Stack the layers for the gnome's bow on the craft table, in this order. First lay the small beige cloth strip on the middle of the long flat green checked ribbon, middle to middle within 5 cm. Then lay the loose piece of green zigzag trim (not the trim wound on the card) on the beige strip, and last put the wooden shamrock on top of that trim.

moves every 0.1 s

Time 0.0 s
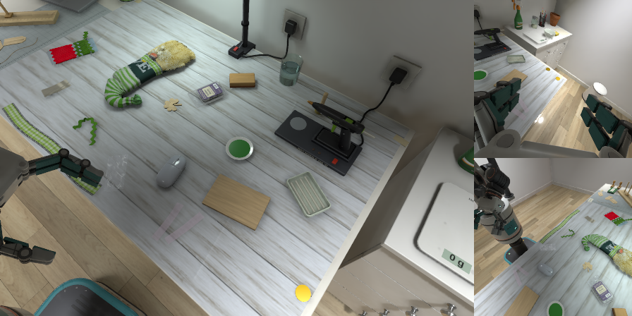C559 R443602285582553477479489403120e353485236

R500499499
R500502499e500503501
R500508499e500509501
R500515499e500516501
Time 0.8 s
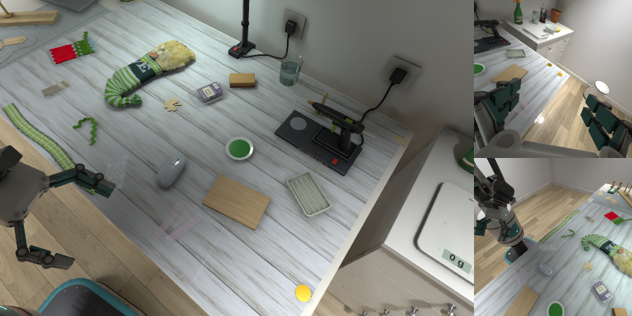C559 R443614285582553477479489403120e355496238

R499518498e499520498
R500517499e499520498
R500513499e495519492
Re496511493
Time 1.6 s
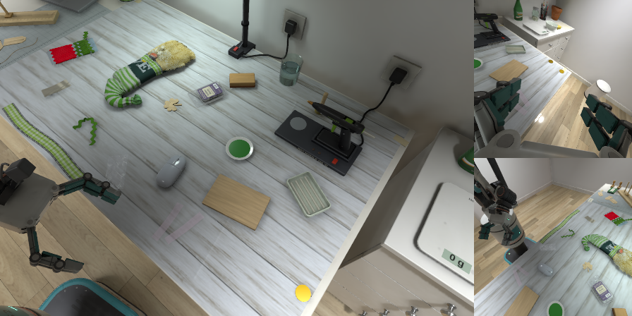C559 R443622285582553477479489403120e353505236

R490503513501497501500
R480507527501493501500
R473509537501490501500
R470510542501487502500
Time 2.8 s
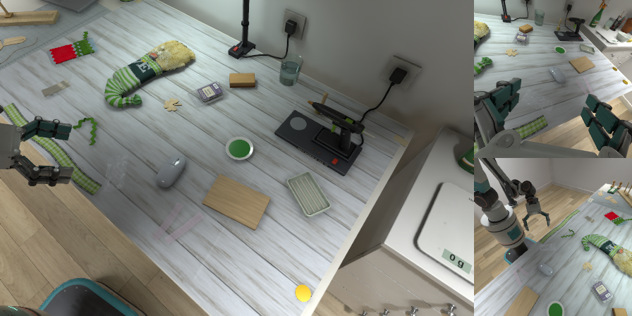C559 R405635337575561526538493408120e352508255

R468510544500481505500
R468510543500481505500
R468510543500481504500
R468510543499481504500
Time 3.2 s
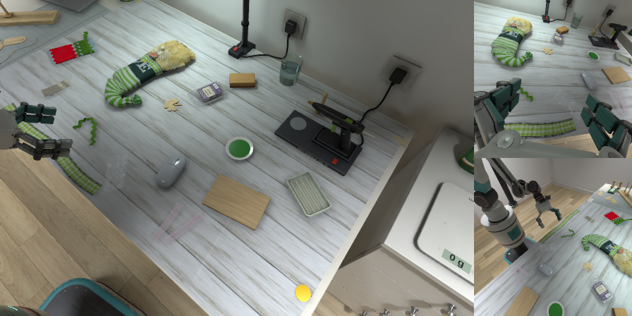C559 R391640356561565545562495422120e351511262

R467510543499481504500
R467510543499481504500
R467509544499481504500
R467509544499481503500
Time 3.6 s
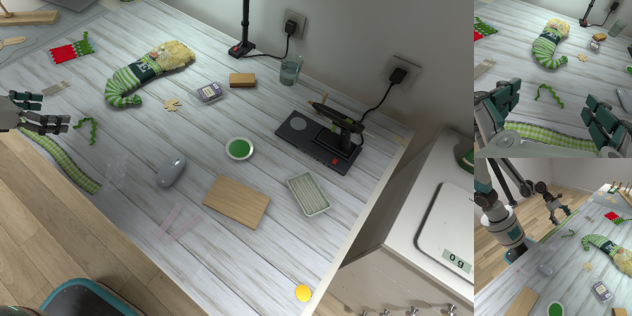C559 R377645375544569557581497442120e350514271

R467510543499482503500
R467510543498483503500
R467509543498483503500
R467509543498484503500
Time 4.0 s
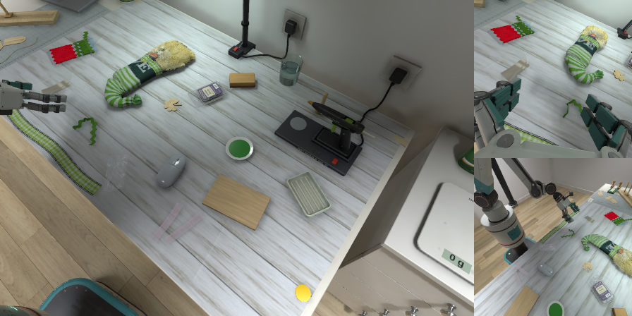C559 R364650392528572563592498461120e348519281

R468509543498485502500
R468509542499486502500
R471509538499488502500
R475507533499490501500
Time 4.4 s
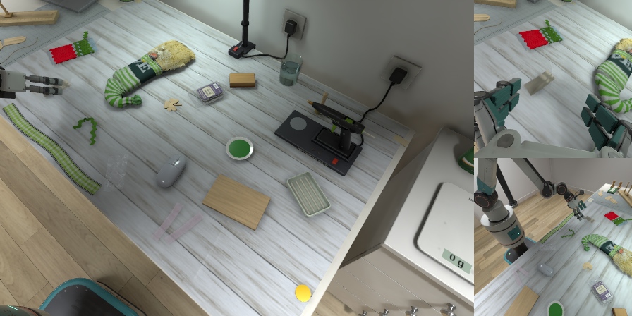C559 R349655412513575565598499482120e346526292

R482504524499493501500
R489501514500495501500
R495500505
R499498501
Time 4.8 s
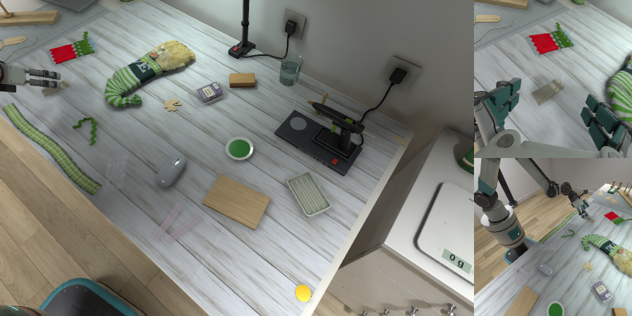C559 R345657418508575565599500488120e345529296

hold
hold
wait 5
R501497498
hold
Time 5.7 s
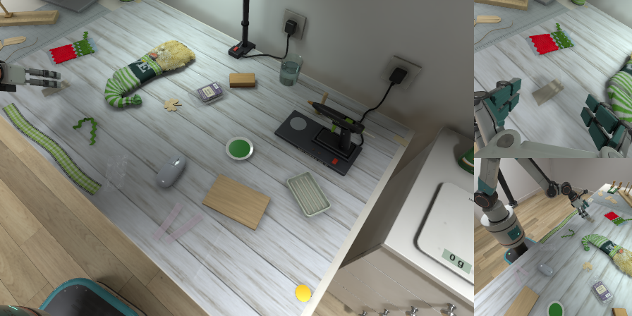C559 R345656418508575565599500488120e345529296

hold
hold
R500504507500500500460
R500511516500500500460
R500517519500500500460
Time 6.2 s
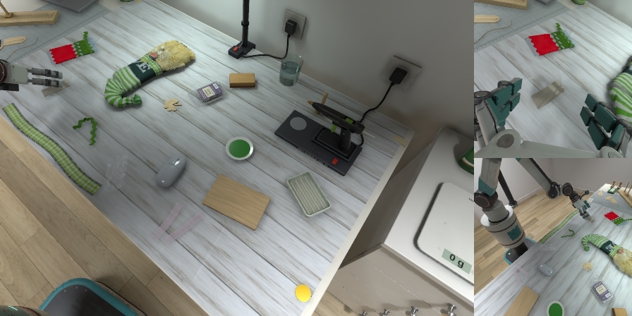C559 R345659421508575565599500488112e345532299

R500518516500500500460
R500516511500500500460
R500513506500500500460
R501510502500500500460
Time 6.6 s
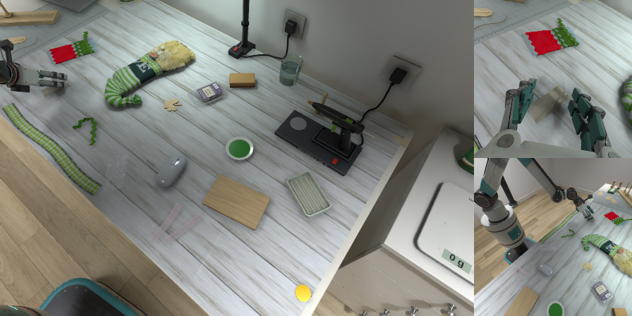C559 R345667427508576565599500488065e345539306

R501506500500500500465
R500502499
R500502499500500500497
R500502499500500500490
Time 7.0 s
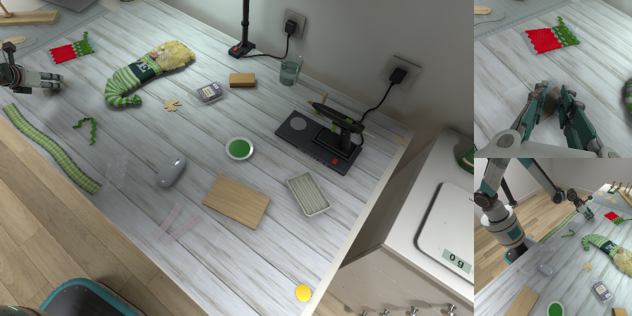C559 R345668427508575565599500488028e345540307

R501502499500500500505
R501501499500500500510
hold
hold
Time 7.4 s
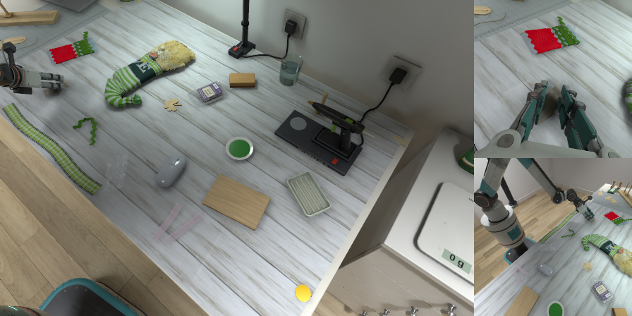C559 R345668427508575566599500488029e345540307

R500502500499500500490
R500502500499500500490
R500502499500500500490
R500502499500500500490
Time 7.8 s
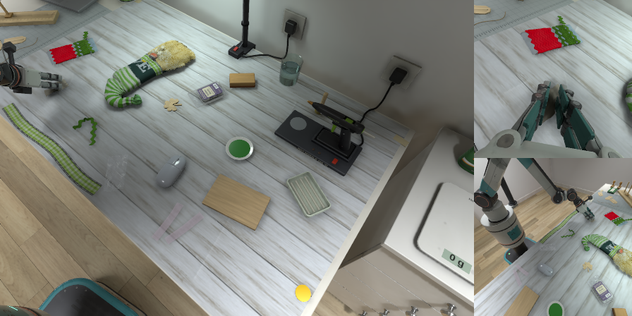C559 R345668427508575565599500488019e345540307

R500502499500500500490
R501502499500500500493
hold
hold
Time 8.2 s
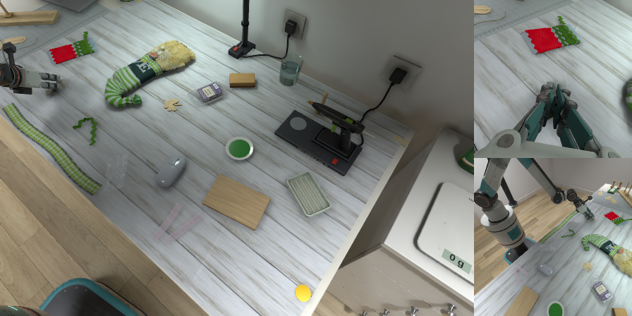C559 R345669427508575565599500488004e345541307

R500501499500500500495
hold
hold
hold
